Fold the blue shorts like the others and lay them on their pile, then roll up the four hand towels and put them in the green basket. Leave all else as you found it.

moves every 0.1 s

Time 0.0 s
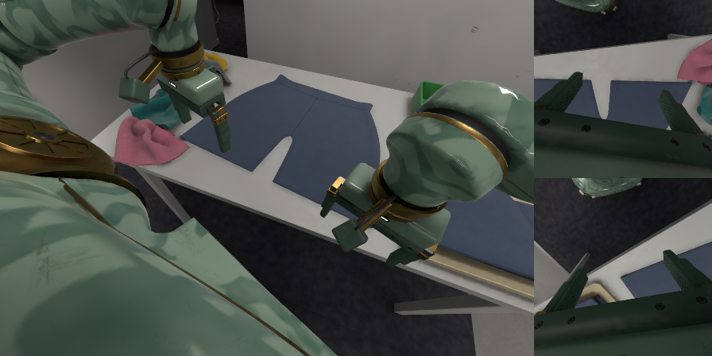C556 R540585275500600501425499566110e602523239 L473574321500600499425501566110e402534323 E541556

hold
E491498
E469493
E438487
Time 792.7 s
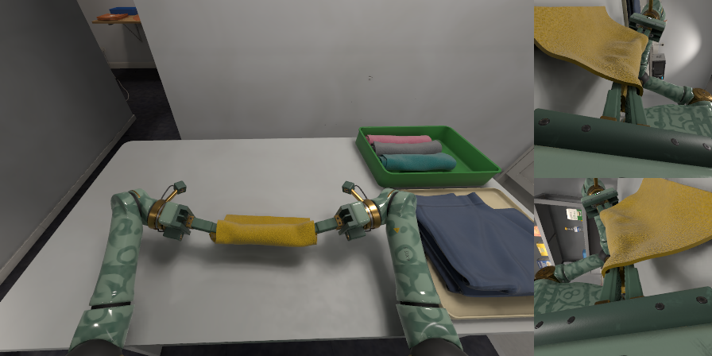C545 R526609311404521483513591539007e572613249 L479610311596522484514409461008e432613249 E500545

R500509493517497496500 L499510493517504504500e499502493
R501510493517496496500 L499509492517503504500e504503492
R501510493517496496500 L499510492517503505500e508504492
R501510492517496496500 L499511493517504505500
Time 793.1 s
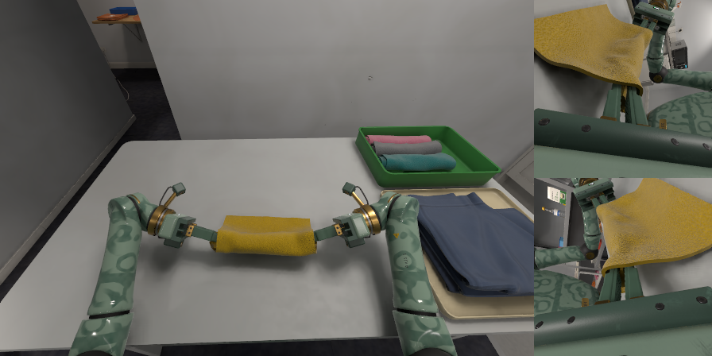C545 R526613308406531485516578561007e569614246 L478614308594531486516422439008e434614246 E500545

R501510492517496496500 L499510493517504504500
R501510493517496496500 L499510493516504504500
R501510493516496496500 L499510493516504504500
R501510493516496496500 L499511493517505505500
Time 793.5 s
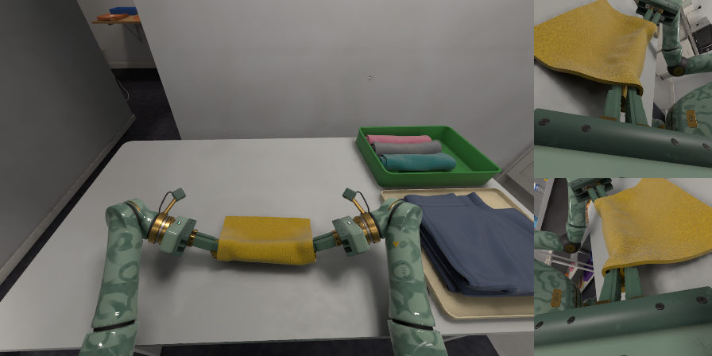C545 R526618305409539489516559579007e565616242 L479619305591539489516441421008e438616242 E500545

R501510493516495497500 L499511493516505505500
R501508494513496497500 L499508494513504503500
R501505496509497498500 L499505496509503502500
L499503498
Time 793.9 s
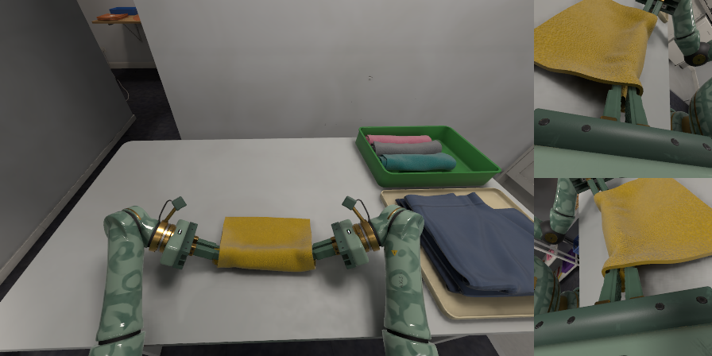C545 R526621303411544492513543589007e560617238 L479622303589545492513458410008e443617238 E500545

R501500499502499499500
R501500500 L499500500500500501500
hold
R501499500499500500509 L498499500500500501508
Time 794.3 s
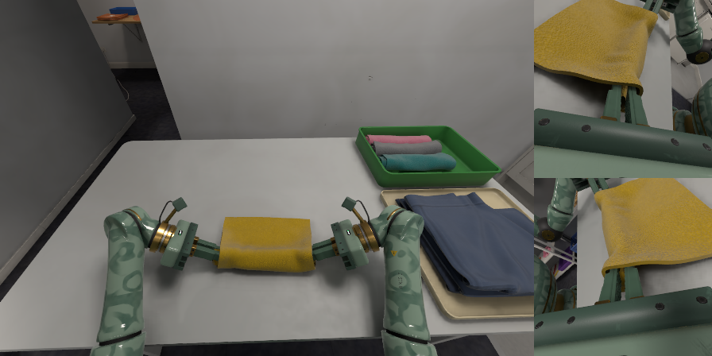C545 R526622303411545492513541590007e560617238 L479623303589545492513459410008e443617238 E500545

R501501501 L499501501
R501502503499501499517 L499502503500499500516
R502501504 L498501503
R504499504 L495499502500500500500e499499504
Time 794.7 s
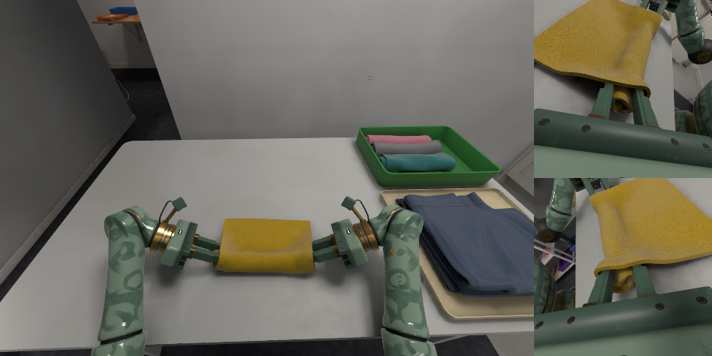C545 R526622304411546492514542590027e560616239 L478623304589546493514459410027e443616239 E500545

R508497502 L491497502
R511495500e510499502 L489495501
R511494500 L489493500
R511494500 L490493500
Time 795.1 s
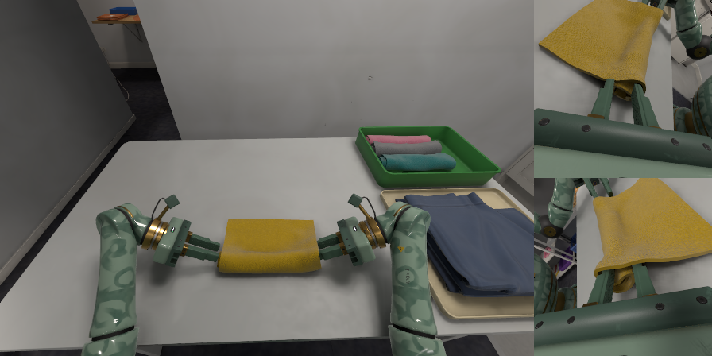C545 R530621305411546492514542590027e564616240 L474622304589546493514459410027e439616240 E500545

R511494501 L490494501
R510494501 L490495501
R510494501 L489495500
R510494501 L489494500
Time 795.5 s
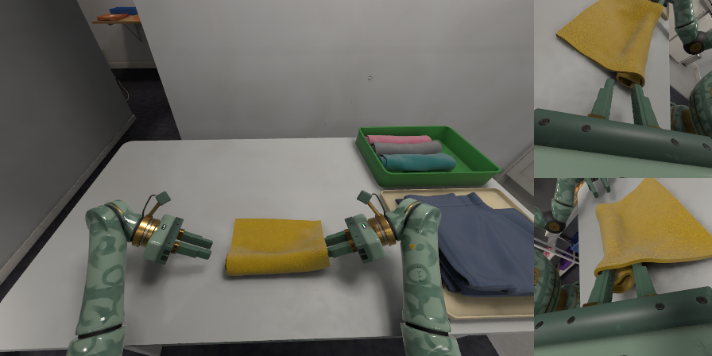C545 R535618305411546492514542590027e570616241 L469620305589546493514459410027e434616241 E500545

R510494501 L490494500
R510495500 L491494501
R508496500 L492495501
R506497500 L494497500
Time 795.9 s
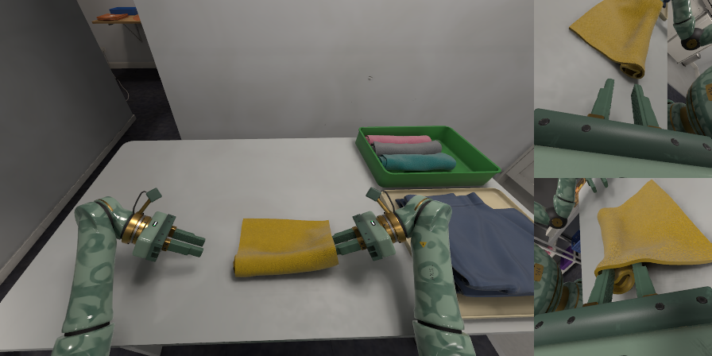C545 R539616306411546492514542590027e575615242 L465617305589546493514459410027e429615241 E500545

hold
hold
hold
hold
R497502499
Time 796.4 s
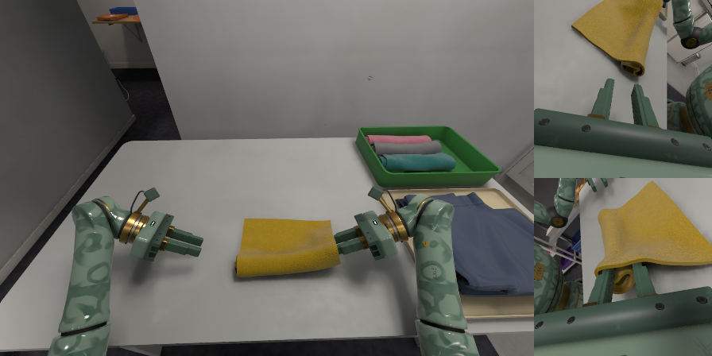C545 R539616306411546492514542590027e575615242 L465617305589546493514459410027e428615241 E500545

R494504498
R491506498
R488507497
R487508497
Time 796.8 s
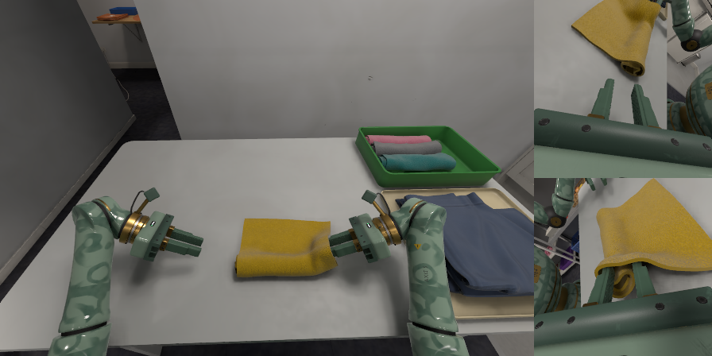C545 R536619305411546492514542590027e571616241 L465617305589546493514459410027e428615241 E500545

R486508497
R485507498e478502498
R484507498
R484506498
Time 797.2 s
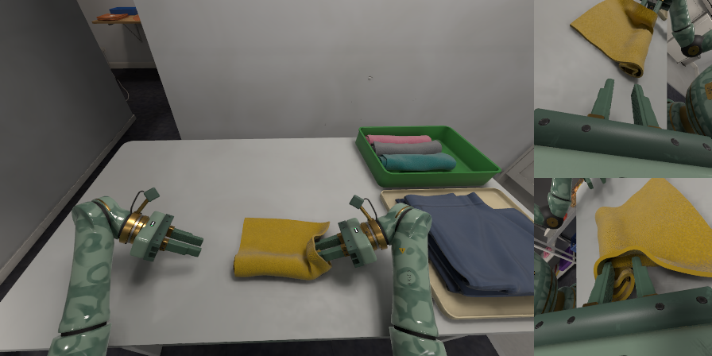C545 R529622304411545492514542590027e563616239 L465617305589546493514459410027e428615241 E500545

R486504498501499500517
R492502500
R497500501500500500500
hold
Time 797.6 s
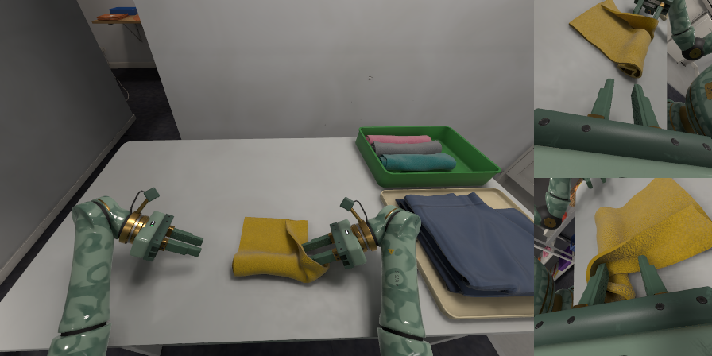C545 R526623304411545492513542590044e558616239 L465617305589546493514459410027e428615241 E500545

hold
hold
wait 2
L500499500481490501512
L500499500462480503525e486497497
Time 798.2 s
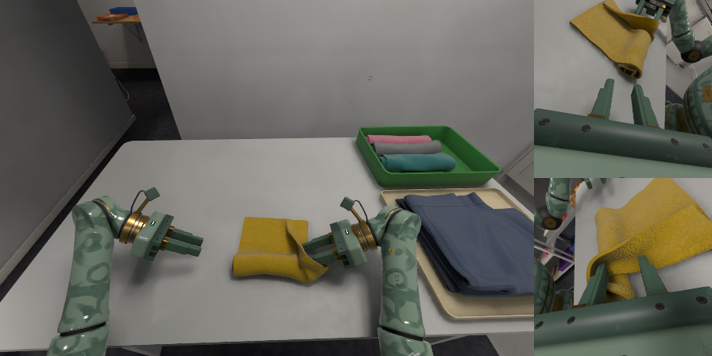C545 R526623304411545492513542590044e558616239 L465617305589546493519449416031e427614241 E500545

L499500500455476504500
L499500499454475504513
L500500499454475503500e480495496
L500499500455476503512
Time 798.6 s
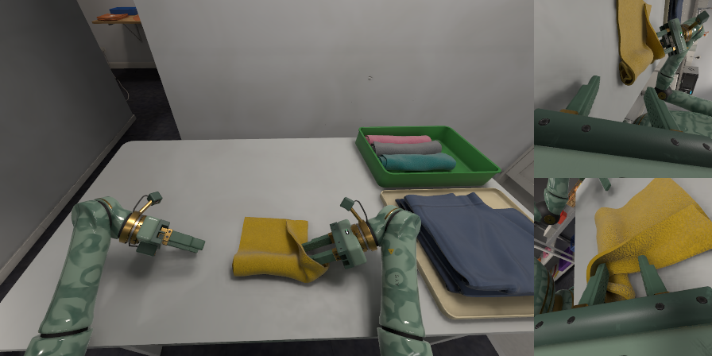C545 R526623304411545492513542590044e558616239 L465617305588546493544413478065e418612240 E500545

L500499500455476503500
L499500500454476503500e480493498
L500500499454476503500
L500499500454476504500
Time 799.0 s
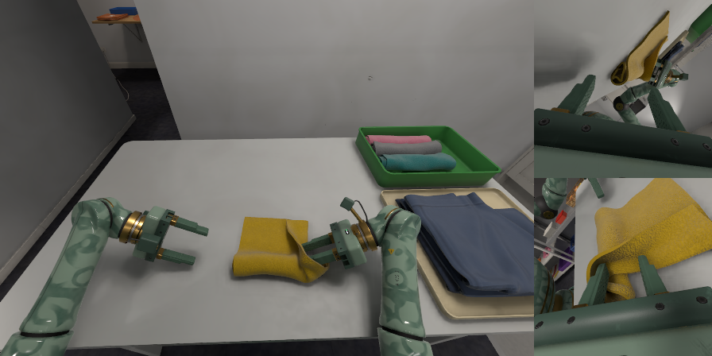C545 R526623304411545492513542590044e558616239 L465617305589546492543426552077e409609239 E500545

L500499500455475504500e481490499
L500499499455475503500
L500499499454476503500
L499499500454476503500e483488502
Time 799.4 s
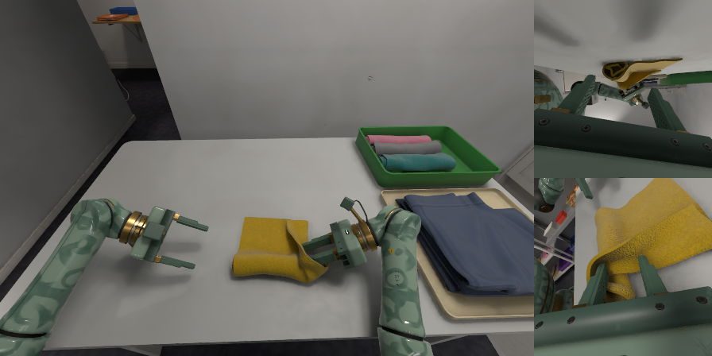C545 R526623304411545492513542590044e558616239 L465617305588546493518482597077e400604239 E500545

L499500500455476503500
L500499500455476503500
L500499500454476503500
L500499500454476503500e486488503
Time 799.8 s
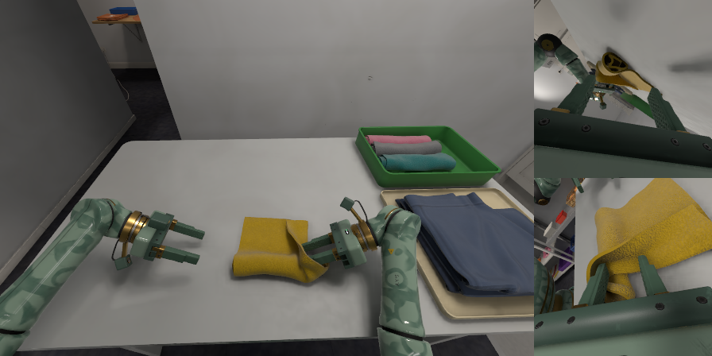C545 R526623304411545492513542590044e558616239 L465617305589546493482548586077e393598241 E500545

L500499500454476503500
L500499499454476503500
L500499499455476504500
L500499499455476504500
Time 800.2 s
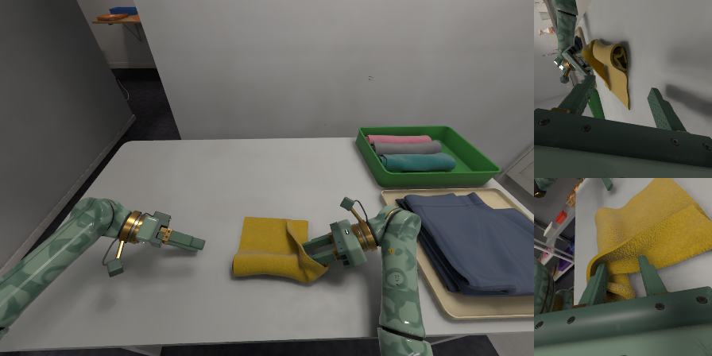C545 R526623304411545492513542590044e558616239 L465617305589546493457587526077e387592242 E500545

L500500500454476503500
L499500500454476503500
L499499500454475503500e492488504
L500499500455475503500
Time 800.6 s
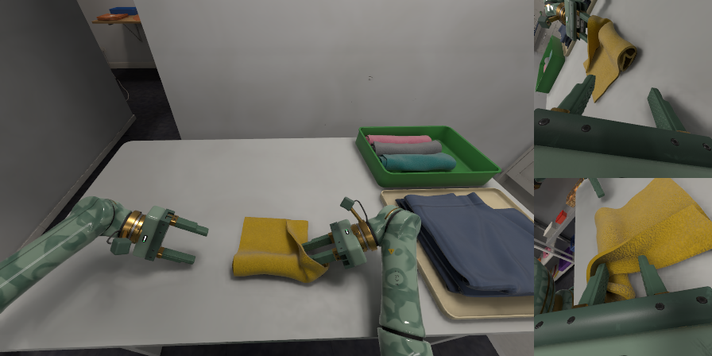C545 R526623304411545492513542590044e558616239 L465617305589546493457575450077e383586245 E500545

L501499499455476503500
L500499500454476503500
L500500500454476503500
L499500499458478503500
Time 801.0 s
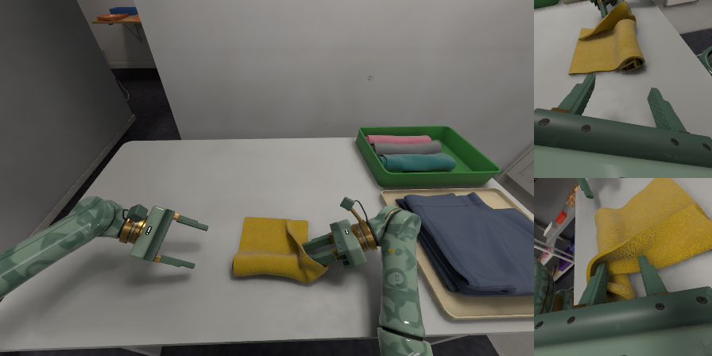C545 R526623304411545492513542590044e558616239 L465617305589546493481521404077e380580247 E500545

L500499499473486502500
hold
hold
hold
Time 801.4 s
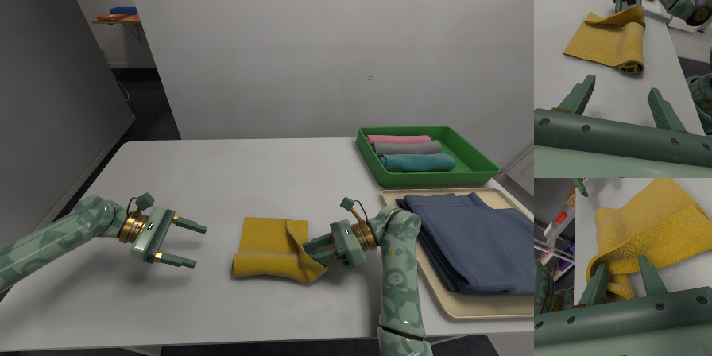C545 R526623304411545492513542590044e558616239 L465617305589546493493497400077e379578248 E500545

L505500498
L511499496501499499503
L517499495501498499500
L521498493501498499500
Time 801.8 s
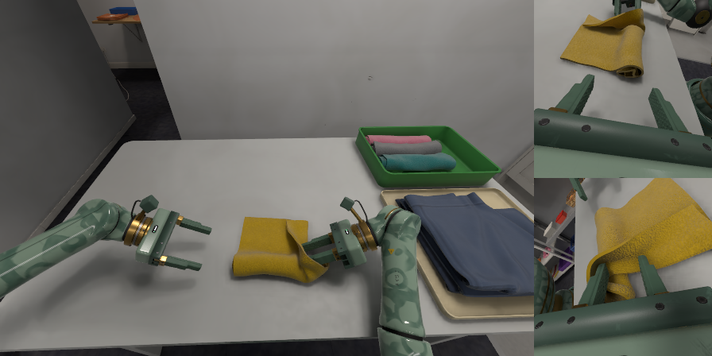C545 R526623304411545492513542590044e558616239 L469617304589545494495498400080e380580248 E500545

L523498493501498498500
L522499493501498498500
L522499494501498498500
L522499494501498498500
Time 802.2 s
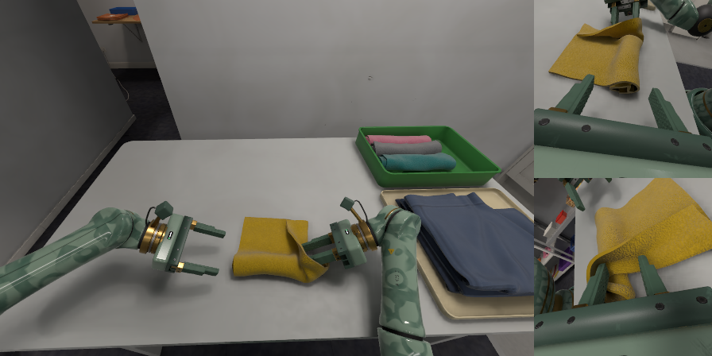C545 R526623304411545492513542590044e558616239 L479617301590543497497499400080e382583248 E500545

L521500495501498498500
L521501495501498498500
L521506496
L520511498500499499500
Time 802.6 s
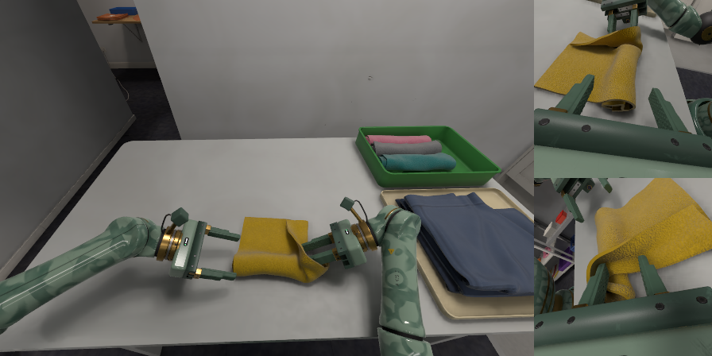C545 R526623304411545492513542590044e558616239 L488618299591540500500500400080e386587249 E500545

L513516499500500499500
L506518499
L502516499
L501512500
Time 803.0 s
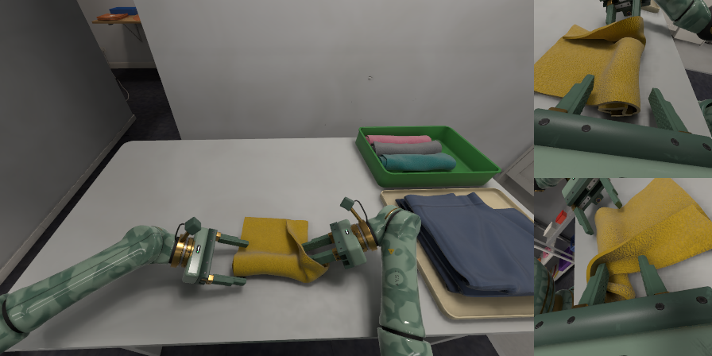C545 R526623304411545492513542590044e558616239 L492625299592539500500500400080e390592249 E500545

L501507500
L500502499
hold
hold
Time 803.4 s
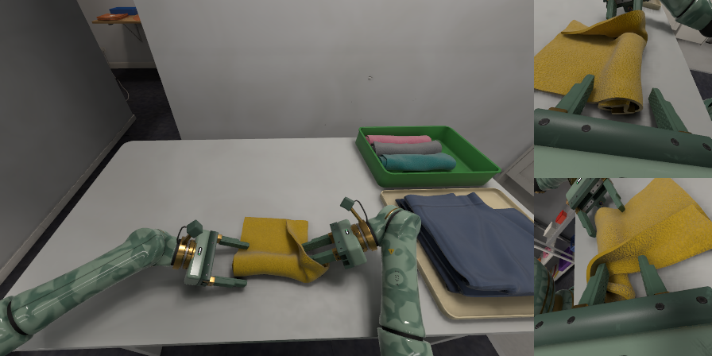C545 R526623304411545492513542590044e558616239 L492627299592539500500500400080e390592248 E500545

L500500500500500500486
hold
hold
hold
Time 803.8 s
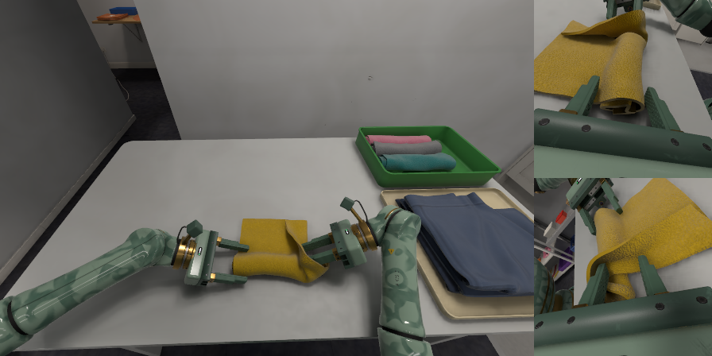C545 R526623304411545492513542590044e558616239 L492627299592539500500500400066e390592248 E500545

L500499500500500500487
hold
hold
hold
L500500499500500500490
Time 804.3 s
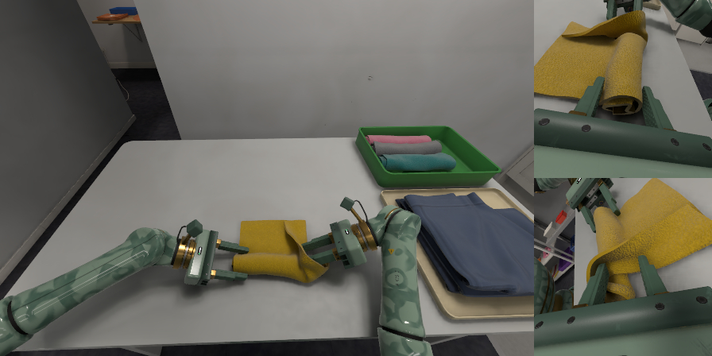C545 R526623304411545492513542590044e558616239 L492627299592539500500500400053e390592249 E500545

L500500499500500500490
L500500499500500500497
hold
L500499500500500500490
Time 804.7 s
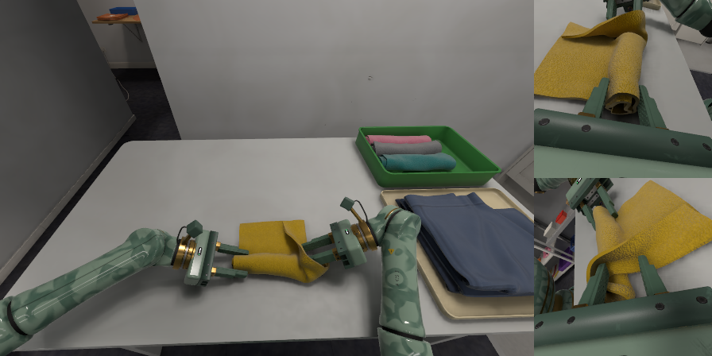C545 R526623304411545492513542590044e558616239 L492627299592539500500500400040e390592248 E500545

L500499500500500500490
L500500500500500500496
hold
hold
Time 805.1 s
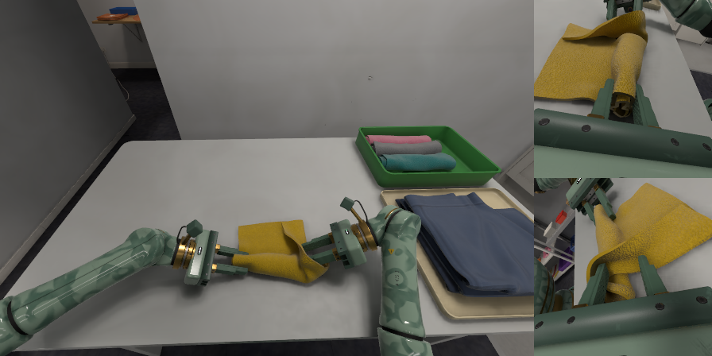C545 R526623304411545492513542590044e558616239 L492627299592539500500500400027e390592248 E500545

hold
L500500499500500500490
L500500499500500500490
L500500499500500500493
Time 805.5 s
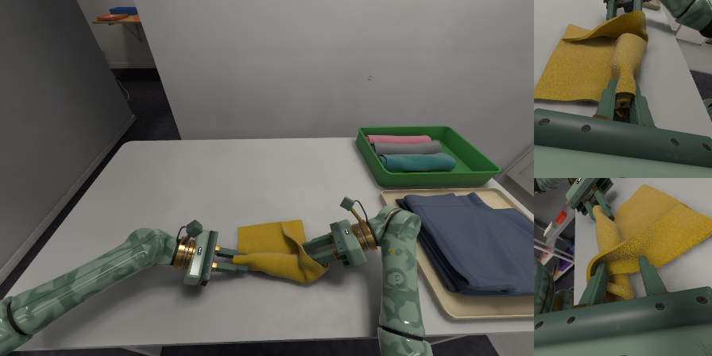C545 R526623304411545492513542590044e558616239 L492627299592539500500500400019e390592248 E500545

hold
hold
L500500500500500500492
L500500500500500500492
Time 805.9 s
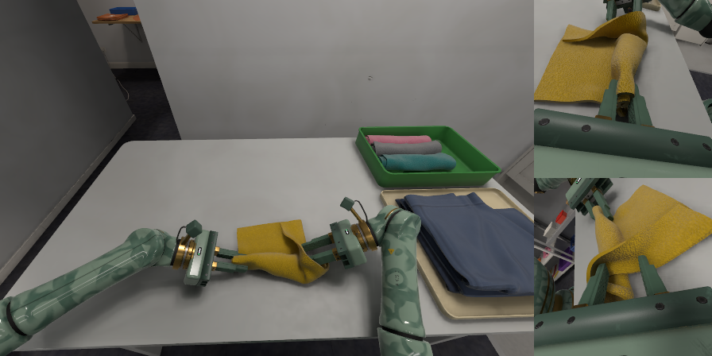C545 R526623304411545492513542590044e558616239 L492626299592539500500500400016e390592248 E500545

L500501500500500501492
L500501500500500501492
L500501500500500500493
L500501500500500500493
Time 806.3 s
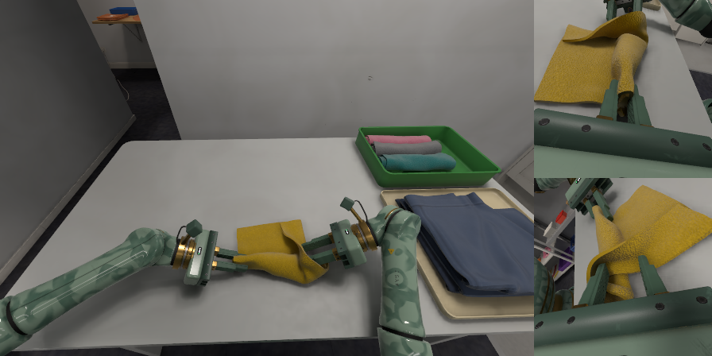C545 R526623304411545492513542590044e558616239 L492626299592539500500500400014e390592248 E500545

L500501500500500500493
hold
R503500501 L498501500
R505500501 L495501500
R508499501 L491501501
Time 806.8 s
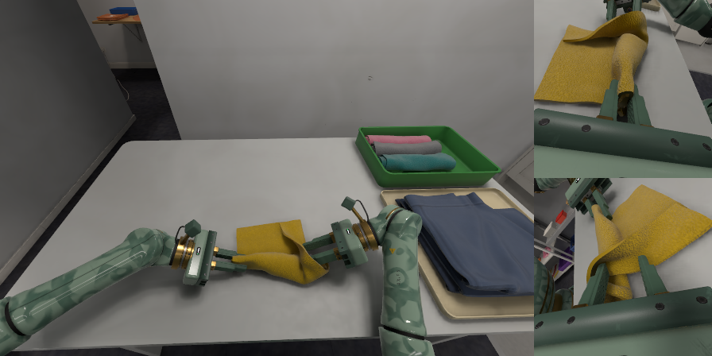C545 R527623304411545492513542590044e559616240 L491626299592539500500500400014e390592248 E500545

R511499501 L487500501
R512499501 L486500501
R513498501 L487501501
R512498501 L489501501
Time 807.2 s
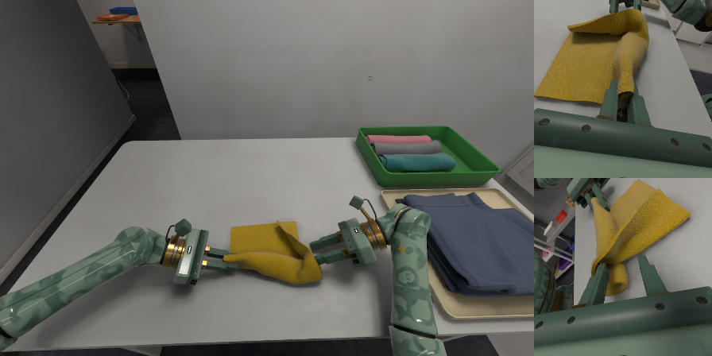C545 R532623305411545492513542590044e565616240 L485626299592539500500500400014e387590246 E500545

R512497501 L490501501
R511495501 L492501501
R510493501 L493501501
R509491501 L494501501
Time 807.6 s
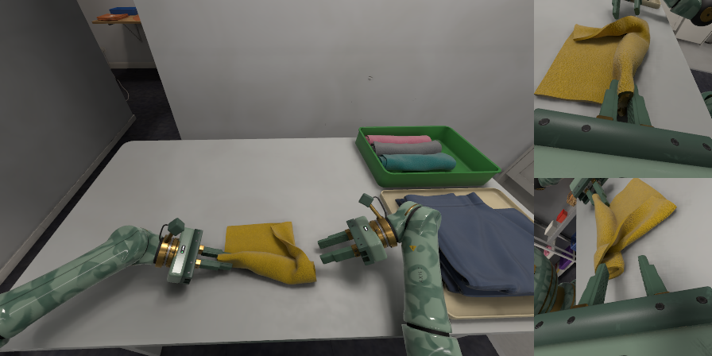C545 R536621305411545492513542590044e570616241 L482626300592539500500500400014e386589245 E500545

R508490500 L496501500
R506491500 L498501500
R504493501
R502496501 L499501500
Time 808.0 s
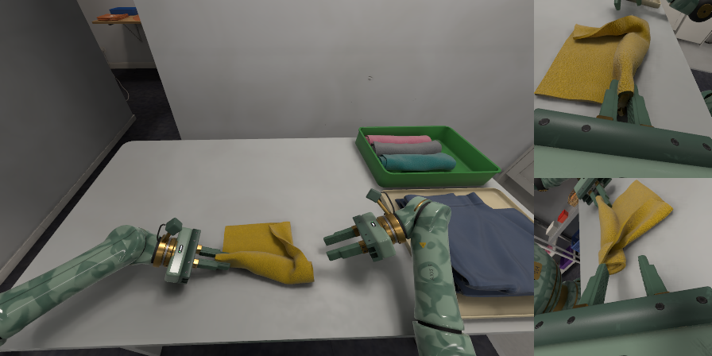C545 R539617306411545492513542590044e575615242 L481626300592539500500500400014e385589245 E500545

hold
hold
hold
R499498499497502499500
R498496499493505497500
